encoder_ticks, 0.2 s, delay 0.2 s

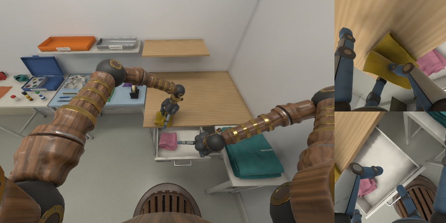R joints 50 88 -141 140 23 -69 -65, 450 -224 863, 37 -1 -93, -93 5 -37, 57, tips 0 -38 179, 146 0 157, 0 38 179, -144 0 159. L joints 2 89 -128 73 -87 69 -23, 702 9 848, 3 30 -95, -9 -95 -30, 2, tips 0 7 178, 123 0 175, -1 -15 183, -115 0 177. Torso joints 420. Base. Head 0 52. Camera 113 -3 1657, 61 0 -79, 0 -100 0
2619,3049,442,3637,2305,1266,1306,57,0,-38,179,146,0,157,0,38,179,-144,0,159,2070,3058,588,2883,1055,2829,1788,2,0,7,178,123,0,175,-1,-15,183,-115,0,177,420,0,0,2048,2047,2641

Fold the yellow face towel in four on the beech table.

2619,3049,442,3637,2305,1266,1306,57,0,-37,179,146,0,157,0,38,179,-146,0,158,2051,3040,581,2857,1049,2828,1786,0,0,-21,158,129,0,170,0,33,145,-116,0,177,420,0,0,2048,2048,2641
